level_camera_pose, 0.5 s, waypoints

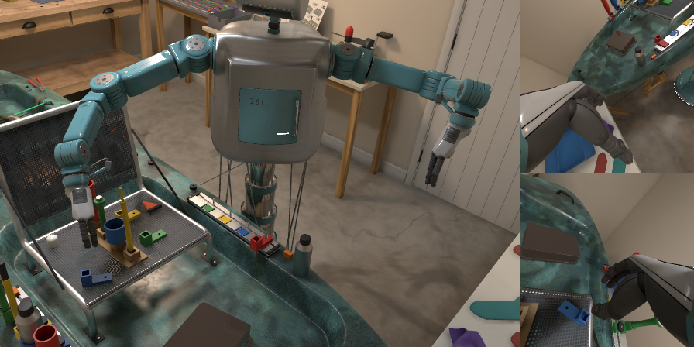R -393 885 985, 4 100 -3, 29 -4 -96, 44, tips 15 17 125, 24 76 126, 7 77 126. L 548 711 1142, 19 95 24, 59 -30 75, 96, tips 15 12 123, 21 -106 124, 4 -106 125. Base. Camera 1066, 4 55 83, 100 -6 0
R402721496504600497529496404044t500500500i500500500m500500500 L637678536519595524559470575096t500500500i500500500m500500500 B500500500

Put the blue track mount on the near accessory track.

R395724495503600497530496405044t500499500
